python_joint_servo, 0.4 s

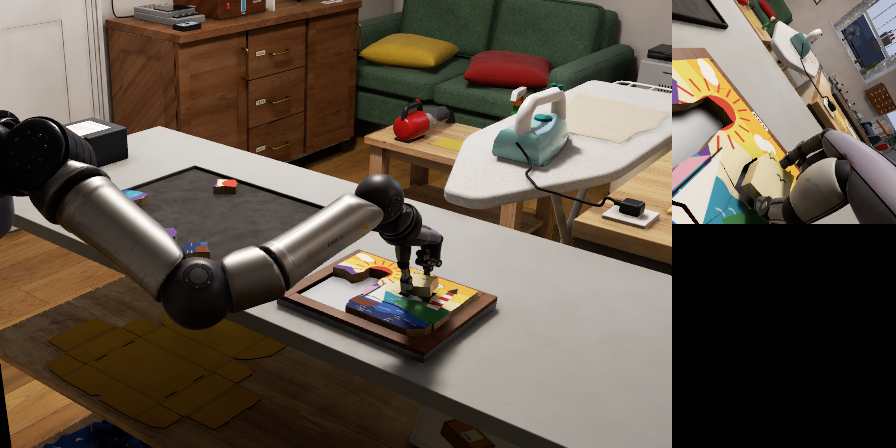R joints 144 124 60 88 -116 -64 -10, 333 -625 897, 6 -11 -99, 91 -40 10, 22, tips 12 15 105, 13 61 106, 6 38 53, -9 36 48. Torso joints 742. Base. Camera -913 -849 1522, 88 26 -39, 29 -96 3
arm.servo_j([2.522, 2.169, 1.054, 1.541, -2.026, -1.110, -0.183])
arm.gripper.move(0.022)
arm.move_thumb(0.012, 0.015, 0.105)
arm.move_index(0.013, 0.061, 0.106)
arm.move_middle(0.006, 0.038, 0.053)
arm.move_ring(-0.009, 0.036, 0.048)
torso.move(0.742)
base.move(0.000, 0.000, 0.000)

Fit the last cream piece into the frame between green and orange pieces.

arm.servo_j([2.514, 2.186, 1.048, 1.560, -2.036, -1.100, -0.170])
arm.gripper.move(0.006)
arm.move_thumb(0.013, 0.028, 0.103)
arm.move_index(0.014, 0.049, 0.103)
arm.move_ring(-0.009, 0.035, 0.048)
